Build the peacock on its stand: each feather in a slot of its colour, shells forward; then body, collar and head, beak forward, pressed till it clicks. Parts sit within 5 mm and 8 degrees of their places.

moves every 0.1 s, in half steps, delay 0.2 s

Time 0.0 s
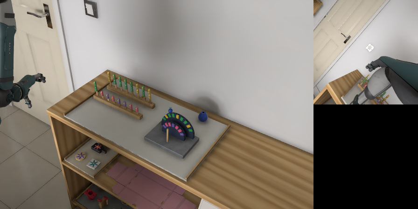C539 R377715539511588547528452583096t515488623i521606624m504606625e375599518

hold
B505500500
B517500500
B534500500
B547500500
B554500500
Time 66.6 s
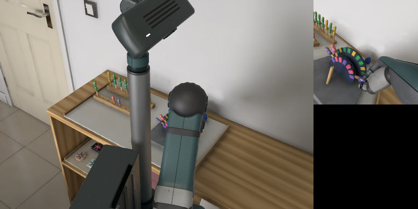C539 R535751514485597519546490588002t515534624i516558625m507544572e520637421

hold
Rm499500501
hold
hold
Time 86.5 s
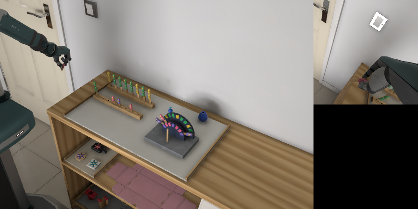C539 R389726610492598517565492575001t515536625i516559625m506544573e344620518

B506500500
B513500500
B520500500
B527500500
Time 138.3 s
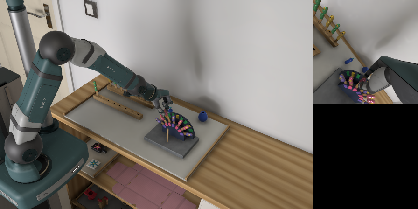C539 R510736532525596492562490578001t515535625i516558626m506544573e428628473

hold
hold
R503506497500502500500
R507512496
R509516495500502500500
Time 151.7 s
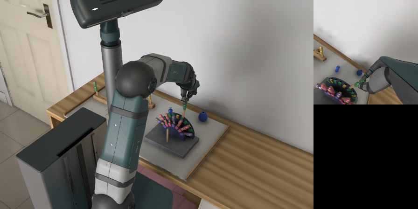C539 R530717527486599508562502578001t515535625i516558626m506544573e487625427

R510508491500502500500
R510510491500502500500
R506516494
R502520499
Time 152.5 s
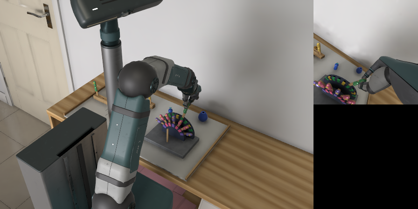C539 R532722526486599508564502577001t515535625i516558626m506544573e489626428

R500500500t500496500i500503500
Rt500494500i499506500
Rt500494500i499508500m500500501
Ri499506500
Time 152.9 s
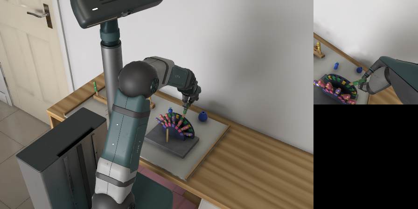C539 R532723526486599508564502577004t515533625i516559626m506544573e489626429

Rt500499500i500503500
hold
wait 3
R503486497
R507474496500502500500
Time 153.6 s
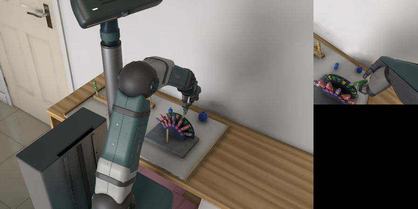C539 R532722526486599508564502577011t515528625i515565626m506544574e489626429

R522464489499502498500
R540466479499502496500t501499500i500501500
R564480472498502492500
R581496464496502489500t500498500
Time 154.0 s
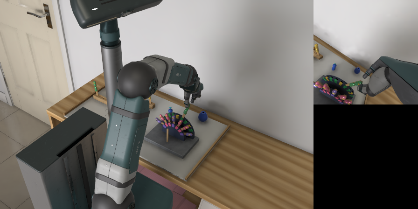C539 R535717524487599508565502576011t515528625i515565626m506544574e488625427

R591508461494500487500
R594510460494500487500i500501500
R594510460494500487500
R594510460492500488500t500499500i500502500
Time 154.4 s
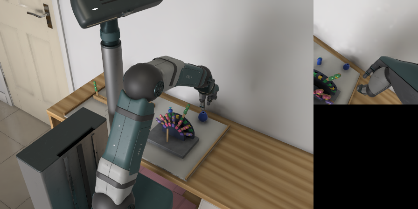C539 R552716517495600505565499576013t515527625i515566626m506544574e492625425

R594510460492500488500
R594510458492500488500t500498500
R594510458492500488500
R590510459492500488500i499501500
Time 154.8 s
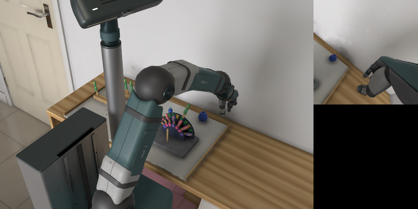C539 R571719509503600500565498576015t515526625i516568626m506544574e499628426

R577508465493498490500
R559506473495498491500i500501500
R533504485
R513500494499500498500
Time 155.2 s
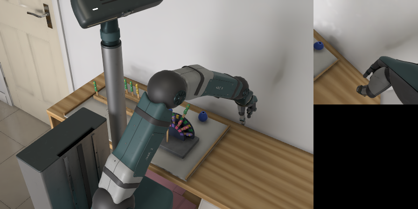C539 R588721502510599495564497577016t515525625i515568626m506544574e506632426

hold
hold
hold
B497500500
R499500498 B491500500
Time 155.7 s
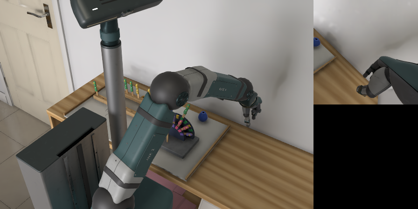C539 R591721501512599494564497577017t515525625i515569626m506544574e508633426

B483500500
B476500500
B469500500
B462500500
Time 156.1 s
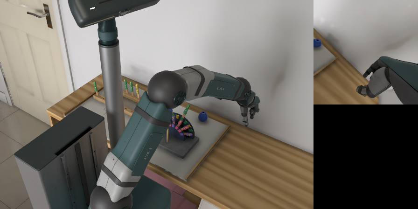C539 R588721502512599494564497577017t515525625i515569626m506544574e505633428

B456500500
B451500500
B445500500
B440500500
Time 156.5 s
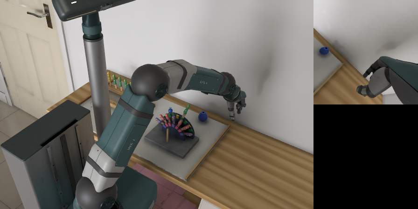C539 R576721511512599494564497577017t515525625i515569626m506544574e493633437

B436500500
B432500500
B429500500
B427500500
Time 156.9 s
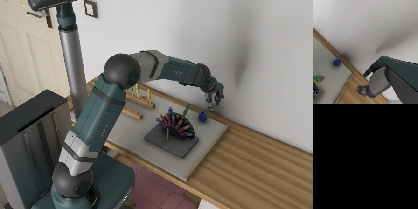C539 R556721525512599494564497577017t515525625i515569626m506544574e474633451

B425500500
B423500500
B423500500
B423500500
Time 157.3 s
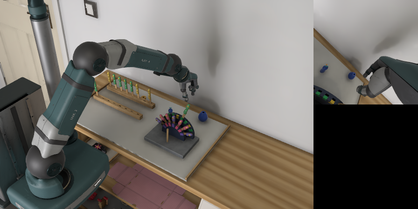C539 R532721543512599494564497577017t515525625i515569626m506544574e450633468

B424500500
B425500500
B428500500
B431500500
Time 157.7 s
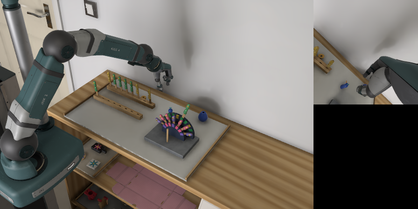C539 R506721561512599494564497577017t515525625i515569626m506544574e424633487

B435500499
B438500499
B442500500
B448500500
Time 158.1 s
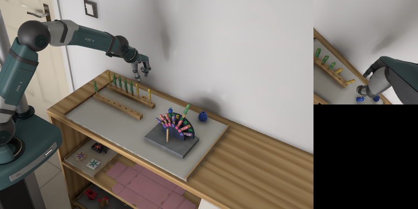C539 R483721578512599494564497577017t515525625i515569626m506544574e401633504

B454500500
B460500500
B465500500
B472500500
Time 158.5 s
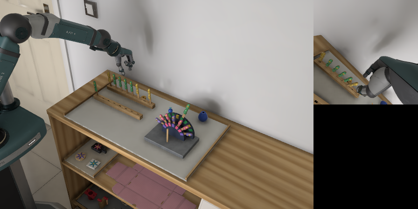C539 R465721591512599494564497577017t515525625i515569626m506544574e383633516

B479500500
R502500499 B487500500
B494500500
hold
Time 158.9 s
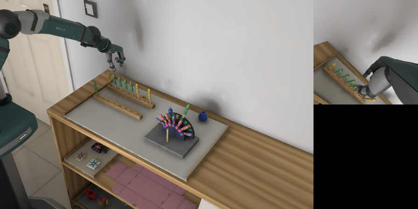C539 R455721598512599494564497577017t515525625i515569626m506544574e373633524

hold
hold
hold
R520508492497500499500
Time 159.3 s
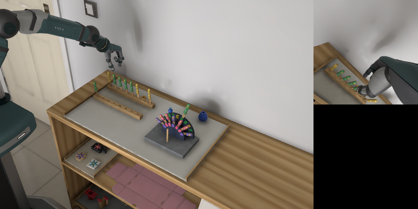C539 R454721599512599494564497577017t515525625i515569626m506544574e372633524

R545518482496498495500
R571532472493498492500
R587538464491498490500
R596540460490496488500
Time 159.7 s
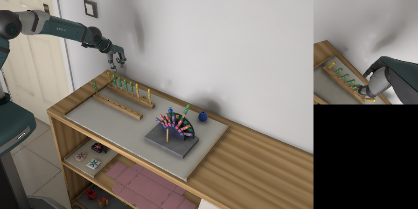C539 R458722597513599493564497577017t515525625i515569626m506544574e374634525

R596540460490496488500
R596540458488496489500
R592542459489496491500
R570544468491496492500
